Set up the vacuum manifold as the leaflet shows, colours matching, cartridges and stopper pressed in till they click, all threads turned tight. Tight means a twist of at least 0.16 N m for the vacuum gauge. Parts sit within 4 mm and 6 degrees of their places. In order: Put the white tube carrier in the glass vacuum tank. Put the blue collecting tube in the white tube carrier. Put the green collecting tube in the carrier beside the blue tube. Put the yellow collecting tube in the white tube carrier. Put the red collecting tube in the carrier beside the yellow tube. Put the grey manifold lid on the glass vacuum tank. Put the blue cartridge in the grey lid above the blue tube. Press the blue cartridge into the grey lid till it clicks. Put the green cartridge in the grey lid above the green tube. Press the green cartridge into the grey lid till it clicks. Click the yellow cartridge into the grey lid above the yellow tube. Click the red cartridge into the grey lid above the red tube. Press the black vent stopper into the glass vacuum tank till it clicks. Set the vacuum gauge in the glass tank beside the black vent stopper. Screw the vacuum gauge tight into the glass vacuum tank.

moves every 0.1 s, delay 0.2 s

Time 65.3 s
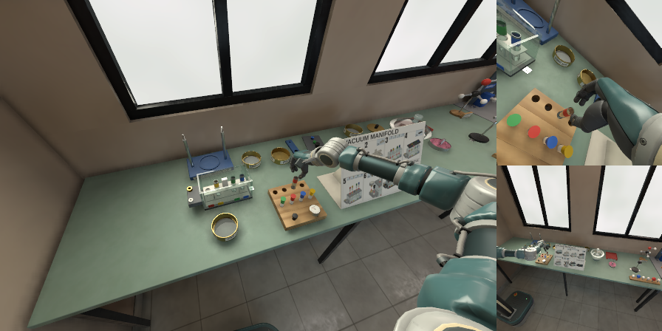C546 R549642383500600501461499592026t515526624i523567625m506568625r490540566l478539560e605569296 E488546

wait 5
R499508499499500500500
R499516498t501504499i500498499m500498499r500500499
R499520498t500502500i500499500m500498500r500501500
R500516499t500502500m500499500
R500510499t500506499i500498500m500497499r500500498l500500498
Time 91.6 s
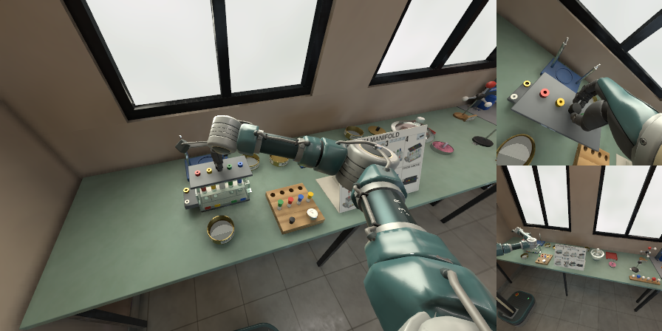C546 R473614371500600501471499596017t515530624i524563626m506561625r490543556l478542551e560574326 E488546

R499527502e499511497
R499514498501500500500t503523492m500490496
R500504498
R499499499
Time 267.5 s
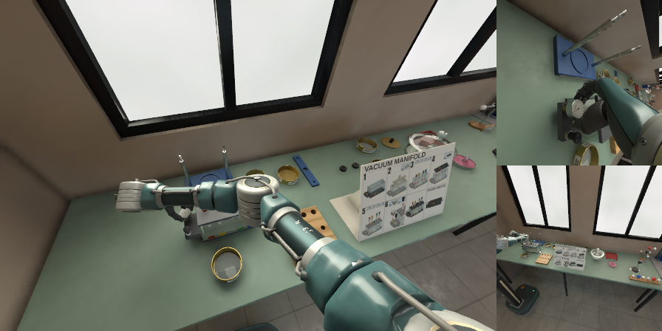C546 R442648341523596484532508594035t514521624i524572625m506571624r490543556l478542551e506590316 E488546

Rt500499500i500503500m500502500
R500499499t501495500i500505500m500505500r500500501l500500501
R500499499500493500500t501494499m500505500r500499504l500498504
R500500498500481500500t501496500m500504501r500499503l501497504
R500500497500469500500t501499500r500499506l500499503e521494512
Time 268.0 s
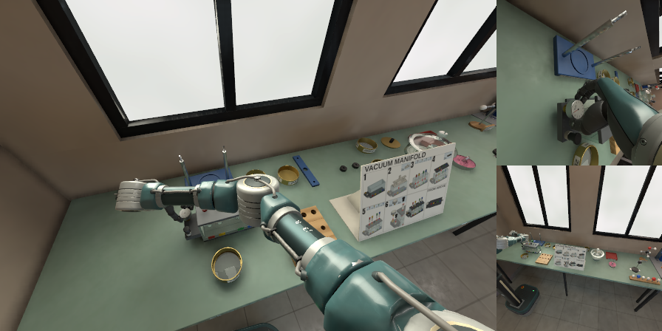C546 R442648341523596484532508595043t514517624i524577625m506575624r490542557l478542551e506589316 E488546

R500500497500461500500r500499505l501498503
R500500498500460501500t500507500i499495500m500495500r500499506l501499505
R500500497500464501500t500512500i499489500m500489500e528492512
R500500498500474501500t500507499i499497500m500497499
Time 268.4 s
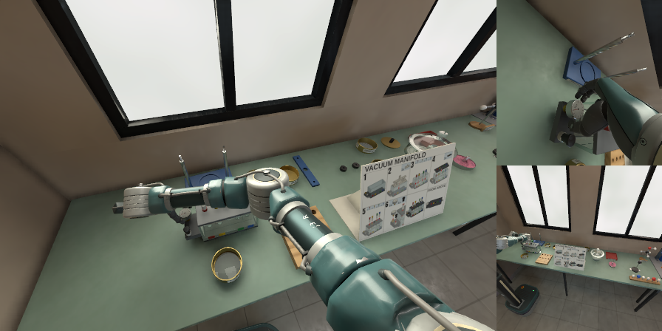C546 R442648341529596496487508599048t515515624i524578625m506578625r490540563l478539556e516587321 E488546

R500500498500486500500t500499500m500499500
R500500499500494500500t500507499i500496499m500497499
Rt501518496i500489498m500490497r500500498l500501498
R499500499500503500500t502529492i499484497m500485495r500500497l501500497
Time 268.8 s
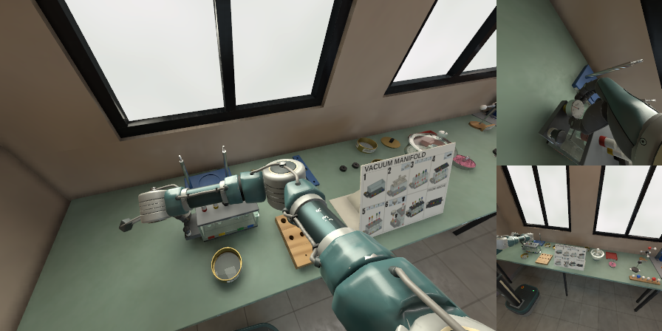C546 R442648341528596505457508590038t515520624i523574625m506572625r490540566l479539559e522585324 E488546

R499499499500509500500t502526492i499487497m500488496
R499499499500514500500t502520495i499490498m499492498r500500497l501500497
R499499499500515500500r500500497
R499500499500515500500t503523494i498489498m499490497l500500498
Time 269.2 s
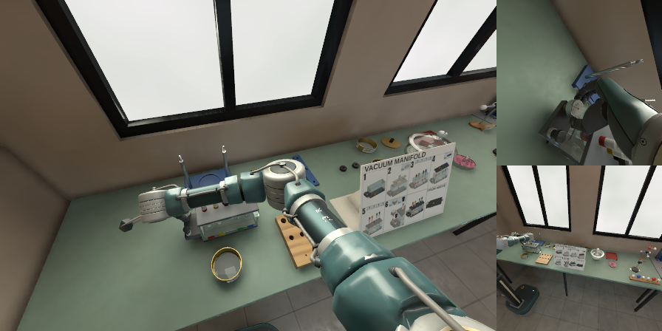C546 R442648341528596503463508593033t514522624i524571625m507569625r490540563l480539556e520586323 E488546

R500500500500515500500t505526492i498488497m500488496r500500497l500500498e487501496
R500499500499515499500t506529491i498486497m500487496l500500498
R500499500499515499500r500501497l500501498
R500500500500515499500t507529491
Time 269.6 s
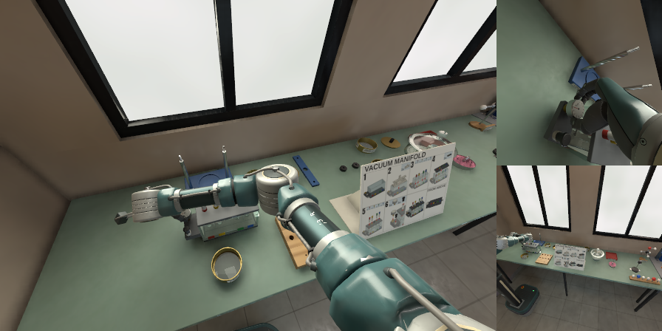C546 R442648341528596497483508598033t513522624i524571625m506570625r491540560l479539554e515587321 E488546

R500500500500515500500l500501499
R500499499500516500500r499501499l500501499
R500500499499516500500t509530491r499501499
R500500499499514499500
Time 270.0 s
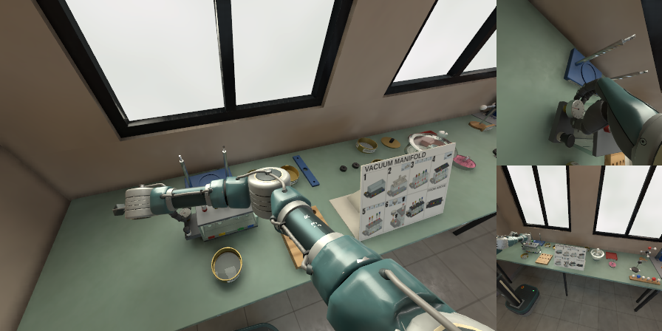C546 R442648341527596492503508600033t512521624i525570625m506569625r491540558l479540552e511588319 E488546

R500499499500512499500
R500499499500509499500t511530490m499487495r500501499l500501499
hold
hold
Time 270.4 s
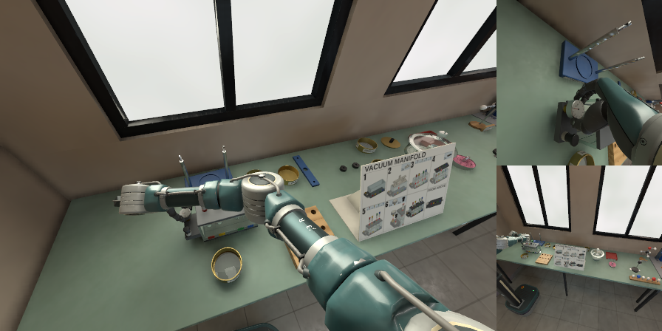C546 R442648341525596487521508597033t511522624i525570625m507570625r490541557l479541551e507589317 E488546

Rt509523494i497490498m500490497r500501500
R500498499t503508499i499497499m500496499r499500500
Rt500499500i500501500m500501500r500499500
Rt500499500i500501500m500501500r500499500
Rt500498500i500502500m500502500
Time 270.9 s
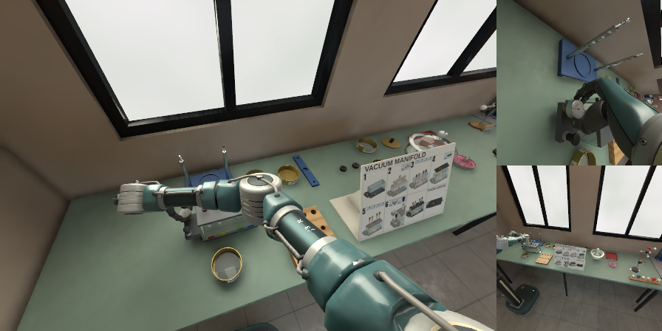C546 R442648341525596486523508597035t511521624i525571625m506571625r490542556l478542551e507589316 E488546

R501499499500501500500t500498500i500502500m500502500
Rt501494500i500505500m500505500r500500502l500499501
Rt502493500i499508500m500507500r500499504l500498504
R500498499t503495500i499505500r500501505l501498506
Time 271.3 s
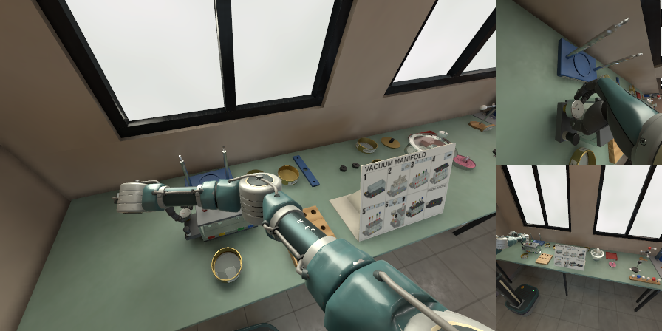C546 R442647341525596486524508597041t512518624i525574625m506574625r490541557l478542551e507589317 E488546

R500487499t502498500r500499506l500500504
R499474498t502500500l500500502e501481509
R499465494500500501500t501501500r500498503l500500502e502473512
R498464489501499503500t501499500i499502500m500502500r500500502e503473512
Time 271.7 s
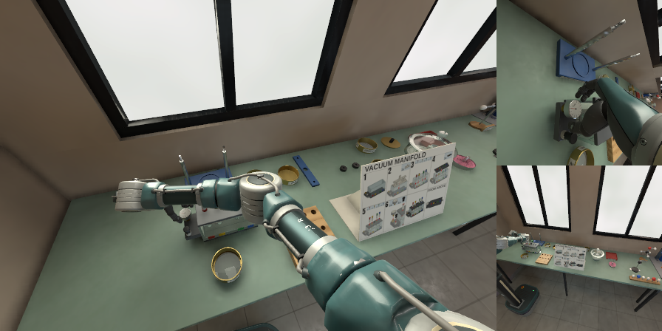C546 R442642341525596486524508597051t514513624i524579625m506580625r490540563l478540556e507586318 E488546

R497471482504496507500r500500502e510483510
R497479477508494511500t500498500i500503500m500502500l500500502
R498485472509493514500t500498500m500502500
R497488469509493515500t500498500i500502500m500502500l501500501e516499506
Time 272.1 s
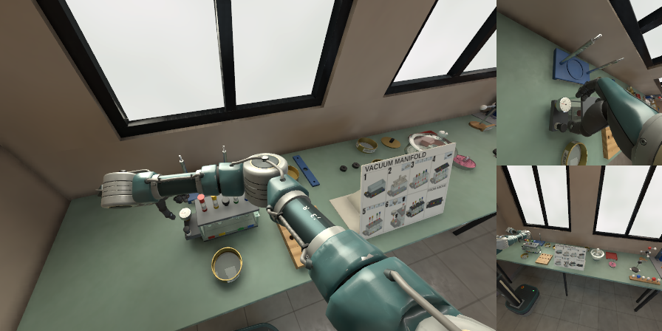C546 R441631335516598493519504598054t515512624i523581625m506581625r490540566l478540558e511579322 E488546

R496490467509493515500t500497500i500502500m500503500e511498504
R495491467509493515500i500502500l501499501e509501502
R495492466509493515500t500497500i500503500m500503500e506505500
R496492468509493514500
